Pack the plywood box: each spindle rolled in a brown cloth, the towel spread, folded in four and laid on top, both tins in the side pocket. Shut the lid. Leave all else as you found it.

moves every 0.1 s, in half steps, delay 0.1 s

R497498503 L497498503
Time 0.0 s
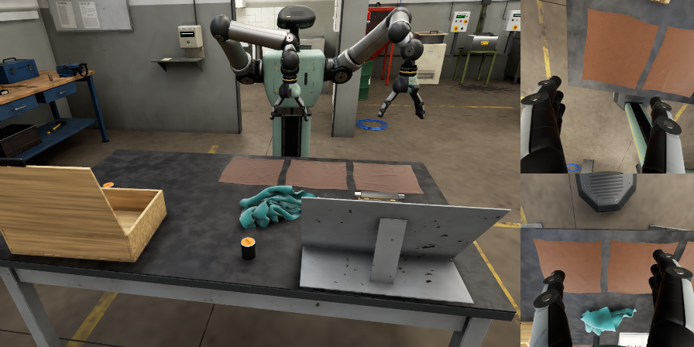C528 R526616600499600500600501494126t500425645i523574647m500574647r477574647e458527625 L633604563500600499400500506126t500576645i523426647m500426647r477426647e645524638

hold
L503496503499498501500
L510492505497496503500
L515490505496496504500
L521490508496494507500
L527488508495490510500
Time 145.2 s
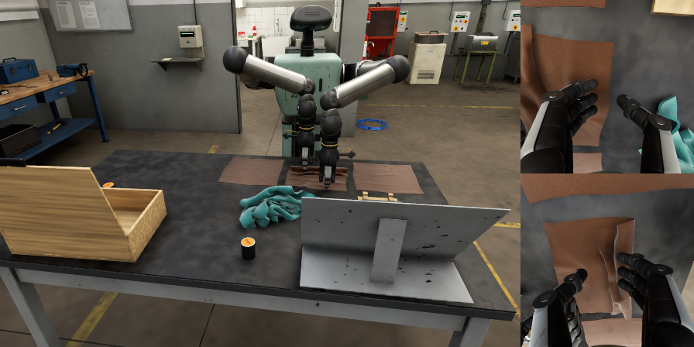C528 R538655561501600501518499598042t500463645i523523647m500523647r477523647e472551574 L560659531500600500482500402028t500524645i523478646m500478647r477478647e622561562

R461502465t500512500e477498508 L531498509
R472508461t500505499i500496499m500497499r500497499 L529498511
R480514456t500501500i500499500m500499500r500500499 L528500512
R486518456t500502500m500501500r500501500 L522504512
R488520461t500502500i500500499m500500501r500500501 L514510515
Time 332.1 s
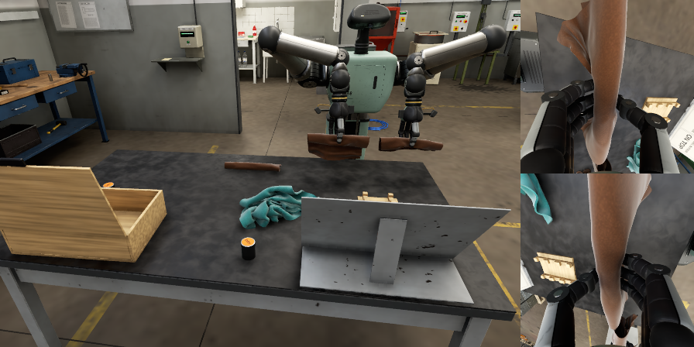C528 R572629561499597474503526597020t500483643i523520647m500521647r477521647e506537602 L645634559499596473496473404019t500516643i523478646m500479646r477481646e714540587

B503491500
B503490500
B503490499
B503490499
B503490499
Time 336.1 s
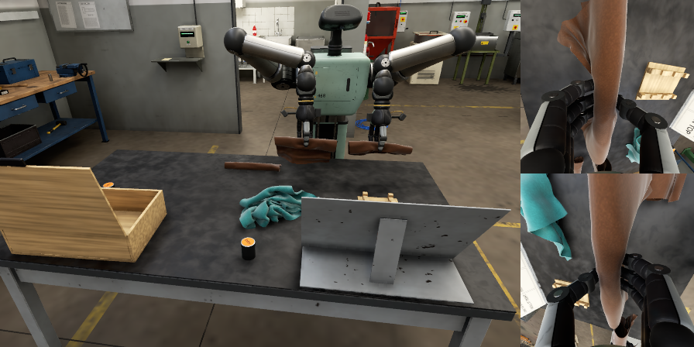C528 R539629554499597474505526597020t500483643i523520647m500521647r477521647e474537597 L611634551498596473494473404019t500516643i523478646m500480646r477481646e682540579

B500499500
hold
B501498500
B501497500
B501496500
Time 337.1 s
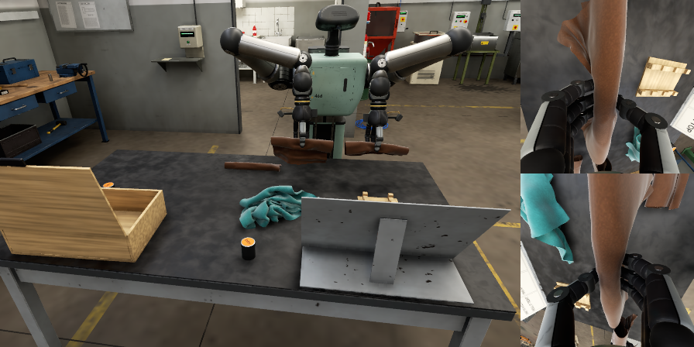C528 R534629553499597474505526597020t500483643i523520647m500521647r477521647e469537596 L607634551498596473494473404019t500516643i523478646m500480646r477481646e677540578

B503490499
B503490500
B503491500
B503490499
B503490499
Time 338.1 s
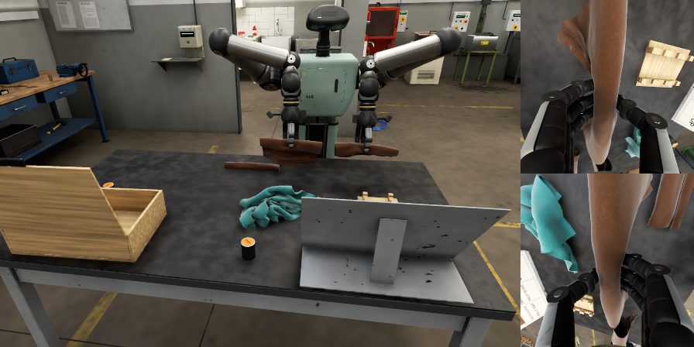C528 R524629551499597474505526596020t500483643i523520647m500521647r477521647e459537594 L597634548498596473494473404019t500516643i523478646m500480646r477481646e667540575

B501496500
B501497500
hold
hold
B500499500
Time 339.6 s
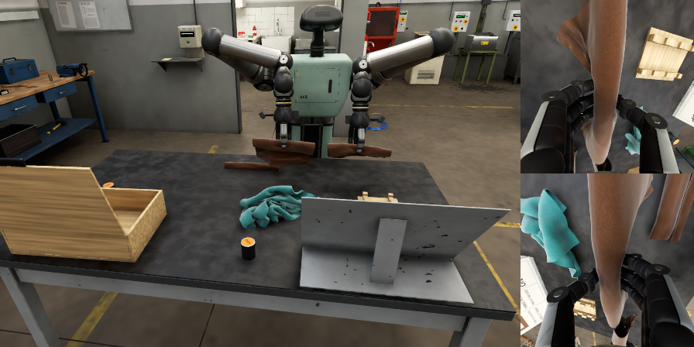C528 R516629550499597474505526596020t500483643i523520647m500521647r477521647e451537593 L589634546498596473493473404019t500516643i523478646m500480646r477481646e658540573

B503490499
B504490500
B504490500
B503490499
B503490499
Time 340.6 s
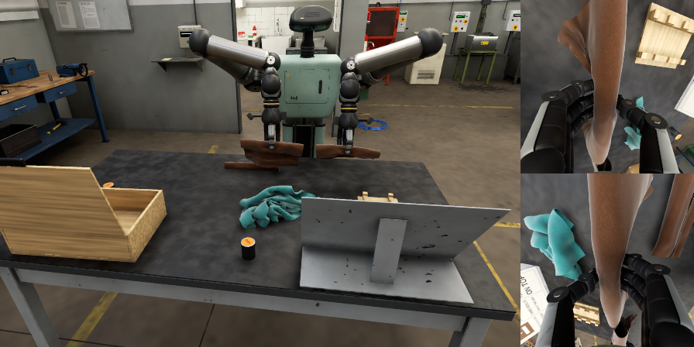C528 R504629547499597474506526596020t500483643i523520647m500521647r477521647e440537591 L577634544498596473493473404019t500516643i523478646m500480646r477481646e647540570

B502494500
B502495500
B502495500
B501496500
hold
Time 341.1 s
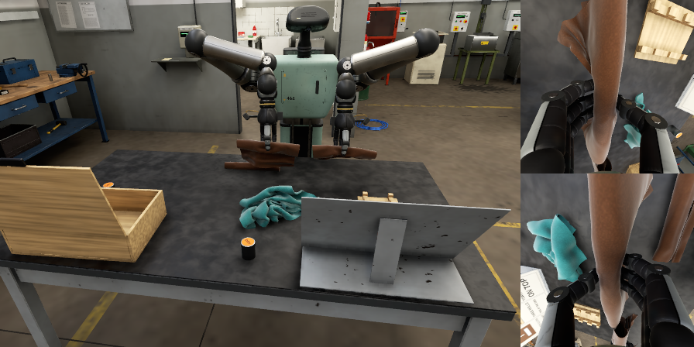C528 R501629547498597474506526596020t500483643i523520647m500521647r477521647e437537590 L574634543498596473493473404019t500516643i523478646m500480646r477481646e644540569

hold
B501499499
hold
B501497500
B501496500
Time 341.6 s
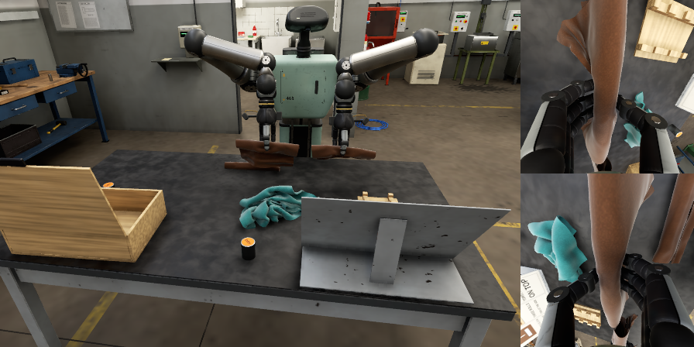C528 R501629547498597474506526596020t500483643i523520647m500521647r477521647e436537590 L573634543498596473493473404019t500516643i523478646m500480646r477481646e644540569

B502494500
B502494500
B502492500
B502492499
B503491499
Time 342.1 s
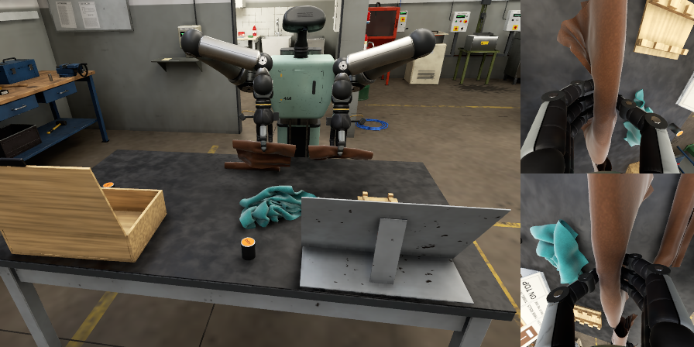C528 R497629546498597474506526596020t500483643i523520647m500521647r477521647e432537590 L570634542498596473493473404019t500516643i523478646m500480646r477481646e640540568

B503491499
B503490500
B503490500
B504490499
B503491499
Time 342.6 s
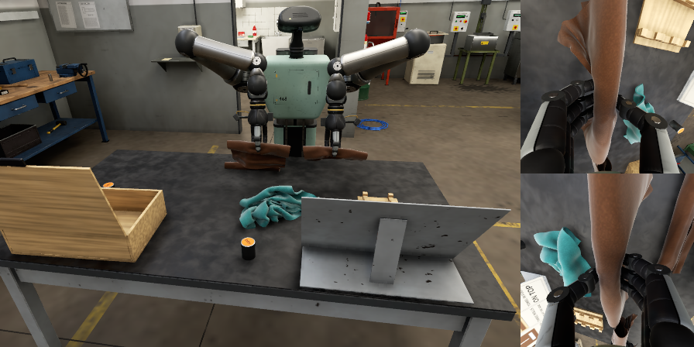C528 R491629545498597474506526596020t500483643i523520647m500521647r477521647e427537589 L564634541498596473492473404019t500516643i523478646m500480646r477481646e634540567

B503491499
B503492500
B502493500
B502494500
B501495499
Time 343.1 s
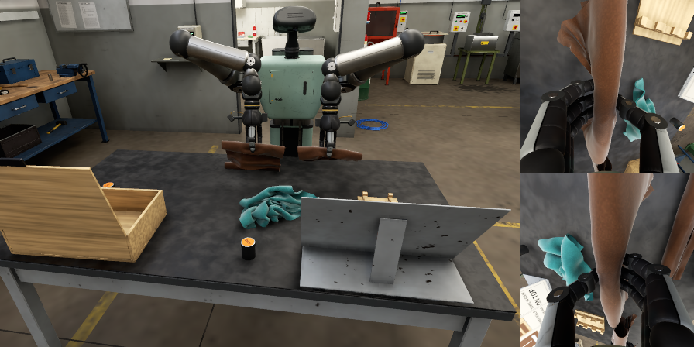C528 R487629544498597474507526596020t500483643i523520647m500521647r477521647e422537588 L559634540498596473492473404019t500516643i523478646m500480646r477481646e630540566

B501496499
hold
hold
B500499500
hold
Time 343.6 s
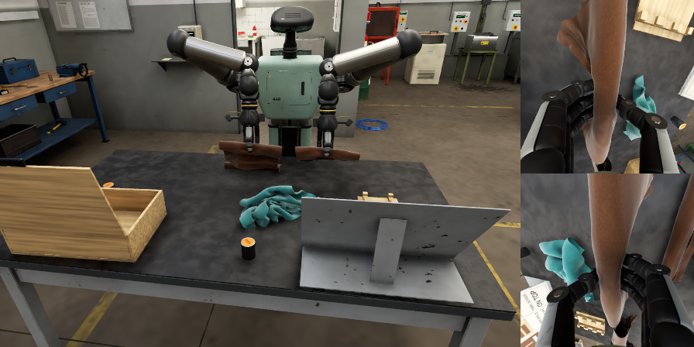C528 R485629544498597474507526596020t500483643i523520647m500521647r477521647e421537588 L558634540498596473492473404019t500516643i523478646m500480646r477481646e628540565

B501497500
B502496500
B502495500
B502494500
B502493500
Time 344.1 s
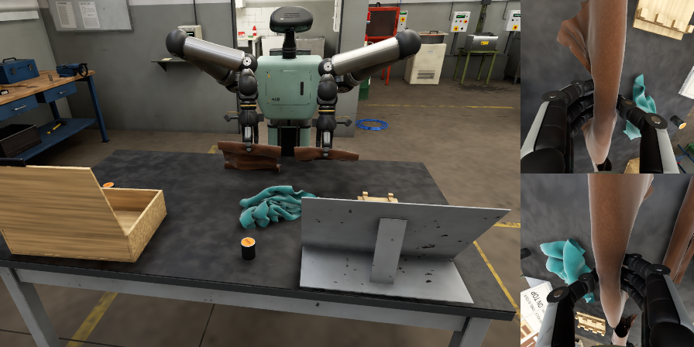C528 R483629543498597474507526596020t500483643i523520647m500521647r477521647e419537587 L556634539498596473492473404019t500516643i523478646m500480646r477481646e626540565

B502492499
B503492499
B503491499
B503491500
B503490500
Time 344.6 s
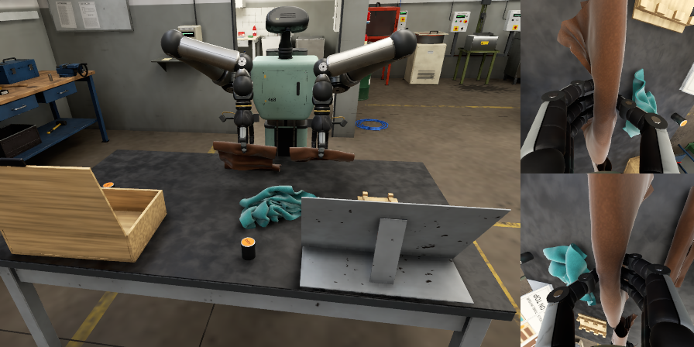C528 R478629543498597474507526596020t500483643i523520647m500521647r477521647e414537587 L551634538497596473492473404019t500516643i523478646m500480646r477481646e621540564

B503490499
B503490499
B503490499
B503490499
B503490499
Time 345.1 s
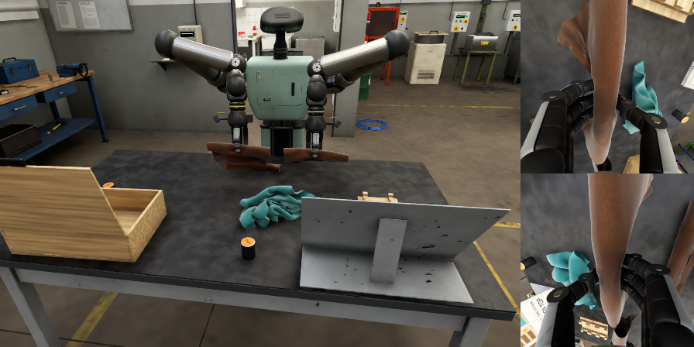C528 R472629542498597474507526596020t500483643i523520647m500521647r477521647e408537586 L545634537497596473492473404019t500516643i523478646m500480646r477481646e615540562

B503490500
B503491500
B503492500
B503492499
B502493499
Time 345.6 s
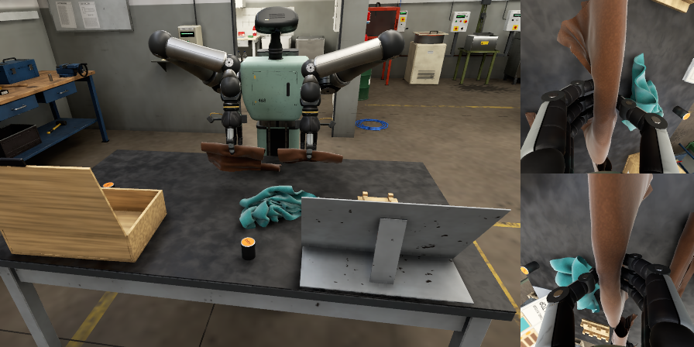C528 R467629541498597474507526596020t500483643i523520647m500521647r477521647e403537585 L540634536497596473491473404019t500516643i523478646m500480646r477481646e610540561

B502494500
B502495500
B501496500
B501497500
B501498500
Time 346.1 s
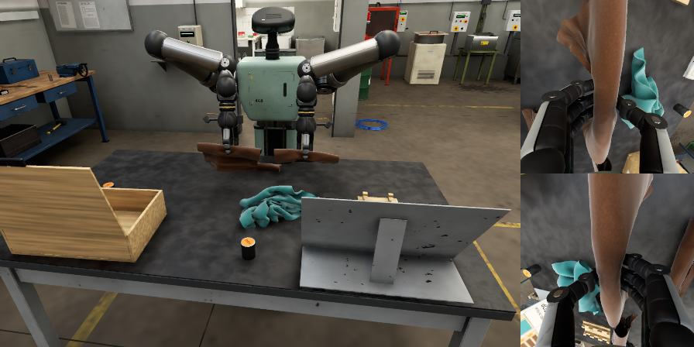C528 R464629540498597474507526596020t500483643i523520647m500521647r477521647e400537585 L537634535497596473491473404019t500516643i523478646m500480646r477481646e608540561

hold
B500499500
B500498500
B501497499
B501496499
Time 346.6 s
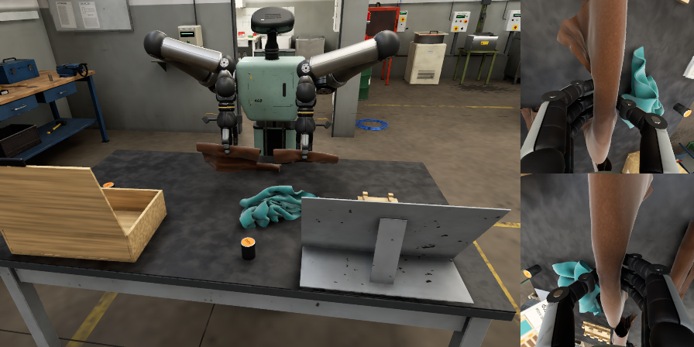C528 R463629540498597474507526596020t500483643i523520647m500521647r477521647e399537584 L536634535497596473491473404019t500516643i523478646m500480646r477481646e606540560

B502494500
B502493500
B503492500
B503491499
B503491499
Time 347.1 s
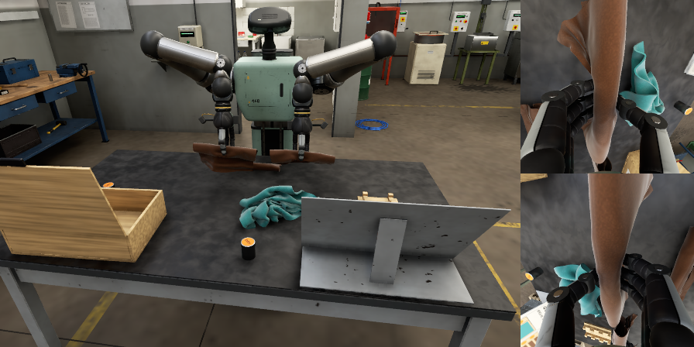C528 R459629539498597474508526596020t500483643i523520647m500521647r477521647e395537584 L532634534497596473491473404019t500516643i523478646m500480646r477481646e602540559

B503491499
B503490500
B503490500
B503490499
B503491499
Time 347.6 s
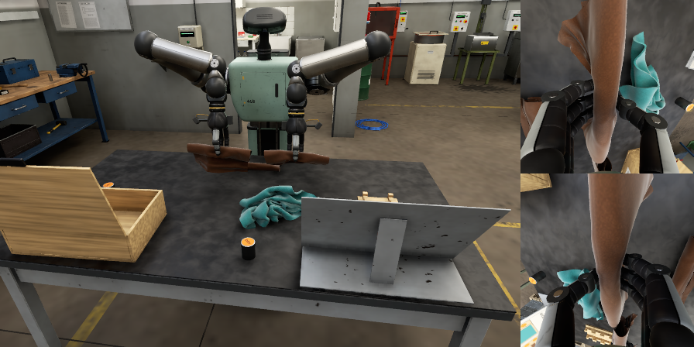C528 R454629538498597474508526596020t500483643i523520647m500521647r477521647e390537583 L526634533497596473491473404019t500516643i523478646m500480646r477481646e597540558

B503491499
B502492500
B502493500
B502495500
B502496499
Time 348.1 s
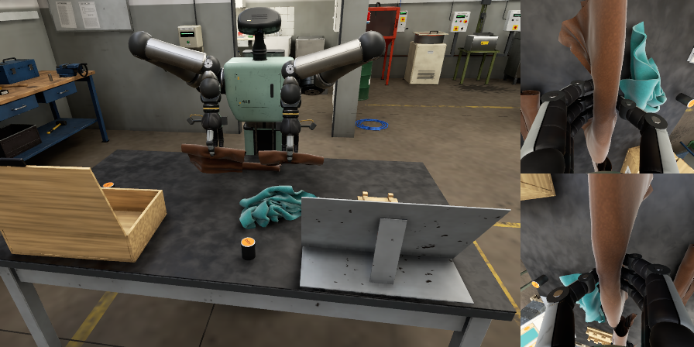C528 R449629538498597474508526596020t500483643i523520647m500521647r477521647e386537582 L522634532497596473491473404019t500516643i523478646m500480646r477481646e592540557

B501497500
hold
hold
B500499499
hold
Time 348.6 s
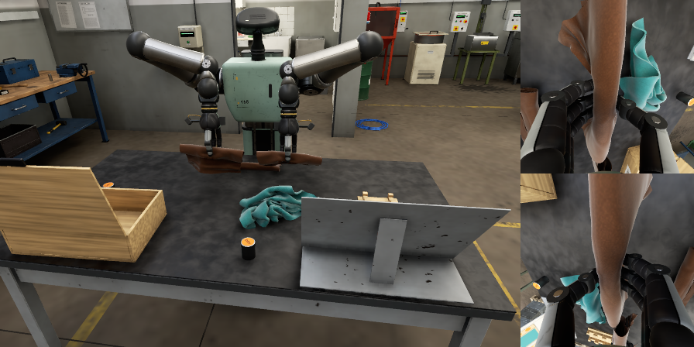C528 R448629537498597474508526596020t500483643i523520647m500521647r477521647e385537582 L521634532497596473491473404019t500516643i523478646m500480646r477481646e591540557

B501498500
B501497500
B501496500
B501496500
B502496500
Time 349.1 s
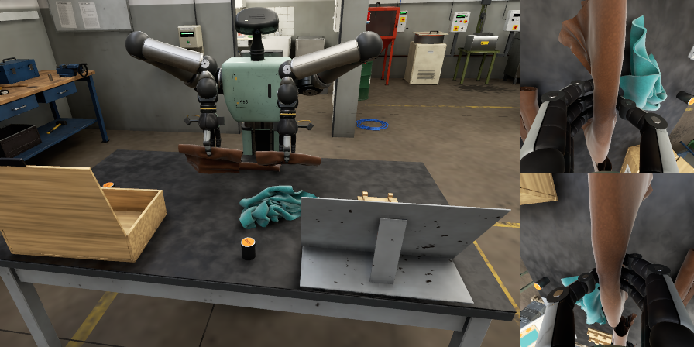C528 R446629537498597474508526596020t500483643i523520647m500521647r477521647e383537582 L519634532497596473491473404019t500516643i523478646m500480646r477481646e590540557

B502495500
B502494499
B502493499
B502493500
B502492500
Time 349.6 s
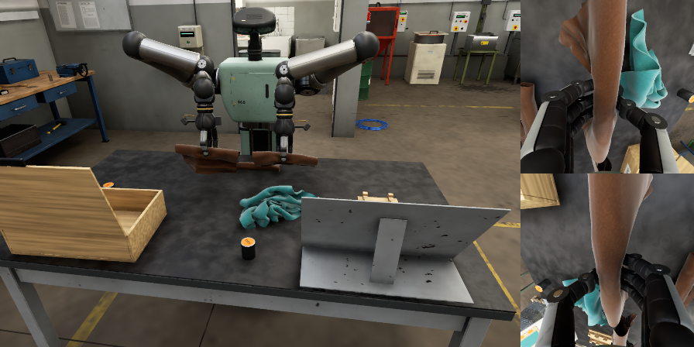C528 R443629537498597474508526596020t500483643i523520647m500521647r477521647e379537582 L516634531497596473490473404019t500516643i523478646m500480646r477481646e586540556

B502492499
B503492499
B503491500
B503490500
B503489499
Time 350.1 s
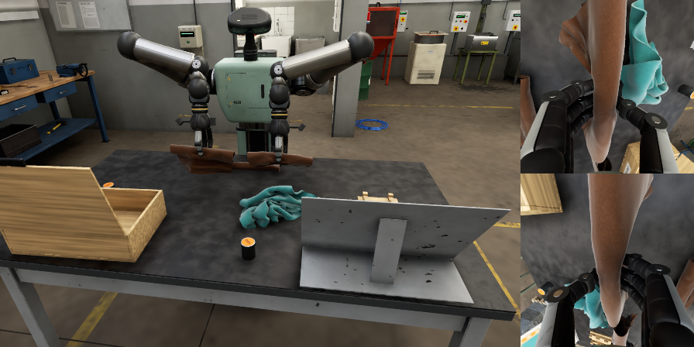C528 R438629536498597474508526596020t500483643i523520647m500521647r477521647e374537581 L511634530497596473490473404019t500516643i523478646m500480646r477481646e581540555

B504489499
B504488499
B504488499
B504488499
B504487499
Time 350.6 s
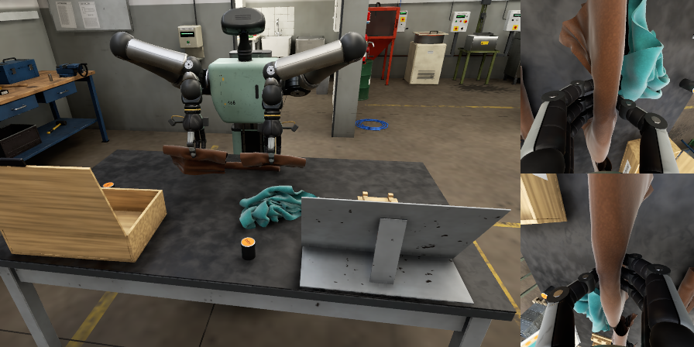C528 R431629535498597474509526596020t500483643i523520647m500521647r477521647e368537580 L504634529497596473490473404018t500516643i523478646m500480646r477481646e574540553

B504487499
B504486500
B504486499
B505485499
B505485499
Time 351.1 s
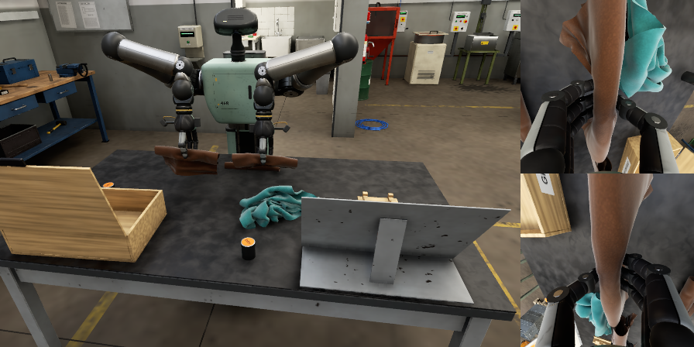C528 R424629534498597474509526596020t500483643i523520647m500521647r477521647e361537579 L497634528497596473490473404018t500516643i523478646m500480646r477481646e568540552

B505485499
B505485499
B505484499
B505484499
B505484499
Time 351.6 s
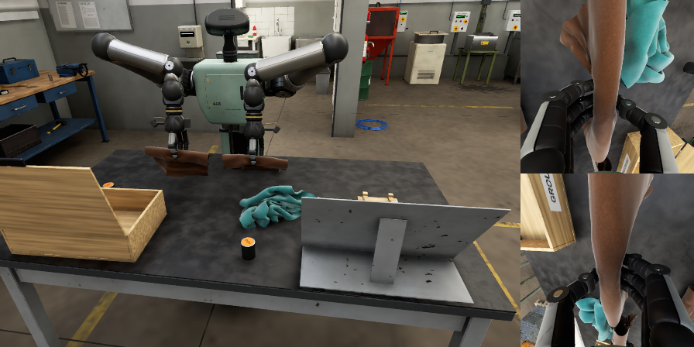C528 R414629532497597474509526596020t500483643i523520647m500521647r477521647e351537578 L487634526497596473489473404018t500516643i523478646m500480646r477481646e557540549

B505484499
B505483499
B506483499
B506483499
B505483499
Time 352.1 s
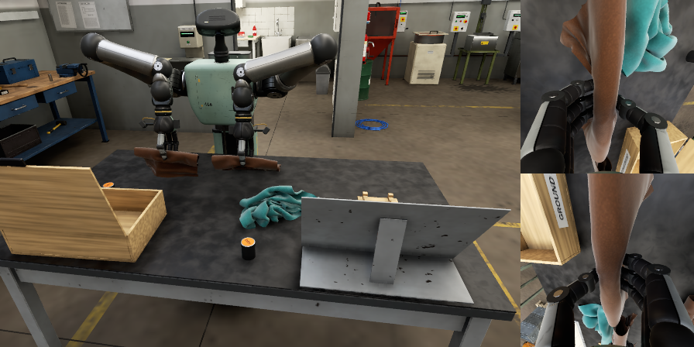C528 R404629531497597474510526596020t500483643i523520647m500521647r477521647e341537577 L477634524497596473489473404018t500516643i523478646m500480646r477481646e547540547

B505483499
B505483499
B506483499
B506483499
B506483499
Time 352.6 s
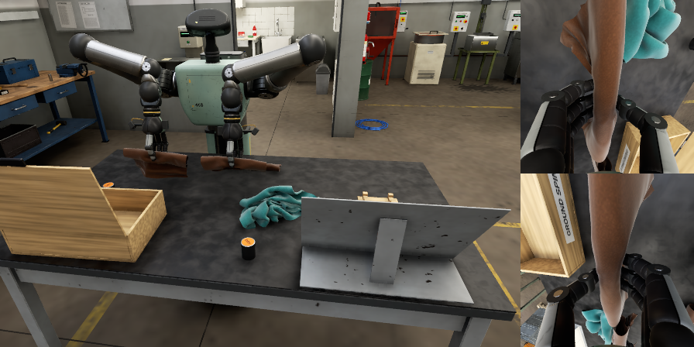C528 R394629529497597474510526596020t500483643i523520647m500521647r477521647e331537575 L467633523497596473489473404018t500516643i523478646m500480646r477481646e538540545

B505483499
B505483499
B505483499
B505483499
B505484499
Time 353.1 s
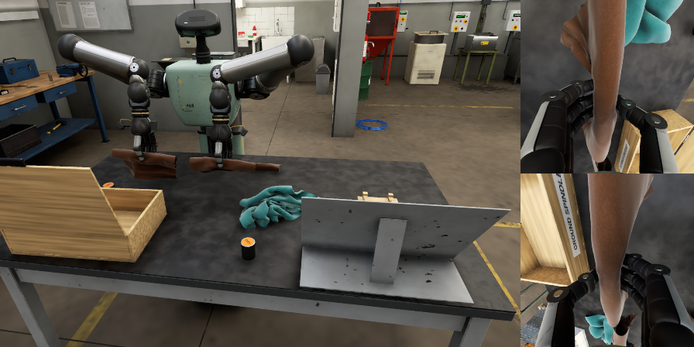C528 R384629528497597474510526596020t500483643i523520647m500521647r477521647e321537574 L457634521496596473488473405018t500516643i523478646m500480646r477481646e528540544

B506484499
B506484499
B505484499
B505484499
B505484499
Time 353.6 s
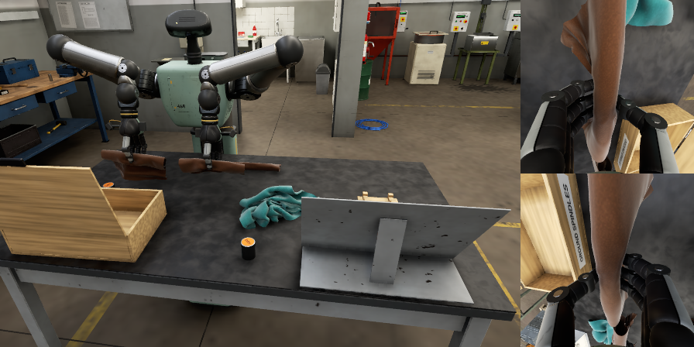C528 R375629526497597474511526596020t500483643i523520647m500521647r477521647e312537573 L447634519496596473488473405018t500516643i523478646m500480646r477481646e518540542

B504485499
B504486499
B505486499
B505485499
B504486499
